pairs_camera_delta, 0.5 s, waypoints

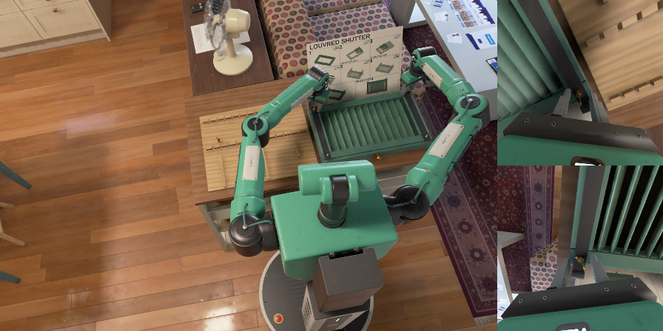R 713 -342 1721, 5 45 89, -88 44 -17, 39. L 294 -263 1726, 8 45 89, -88 -38 27, 37. Base. Camera 1504, -10 -46 -88

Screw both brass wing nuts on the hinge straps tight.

R: position x=-1 y=-1 z=-3 rotation rx=-4.1 ry=-29.0 rz=-54.7 grip=-1 | L: position x=+0 y=-1 z=-3 rotation rx=-4.9 ry=-28.1 rz=-54.7 grip=+2 | base forward=+0 left=+0 turn_left=+0.0
